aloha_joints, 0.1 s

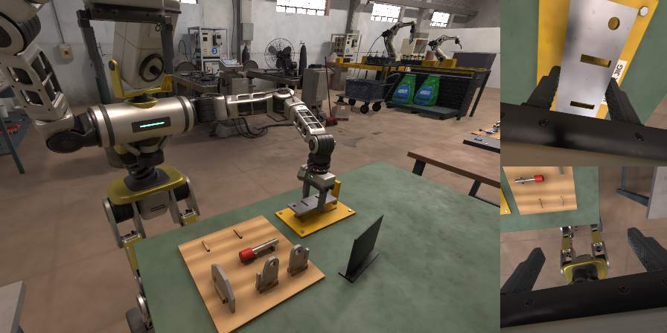R joints 153 10 -120 56 -32 115 -138, 392 -98 491, 0 0 -100, 0 -100 0, 110. L joints 105 58 -118 86 99 -75 -73, 479 369 59, 0 0 -100, -99 14 0, 58. Torso joints 390. Base. Camera 891 -241 534, -70 57 -44, 63 78 2
[1.830, 1.020, -2.063, 1.503, 1.729, -1.317, -1.278, 0.52, 2.667, 0.182, -2.093, 0.970, -0.553, 2.004, -2.415, 1.00, 0.390, 0.000, 0.000, 0.000]

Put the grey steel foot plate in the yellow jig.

[1.823, 1.029, -2.071, 1.466, 1.731, -1.310, -1.323, 0.43, 2.669, 0.183, -2.093, 0.971, -0.552, 2.005, -2.415, 1.00, 0.390, 0.000, 0.000, 0.000]
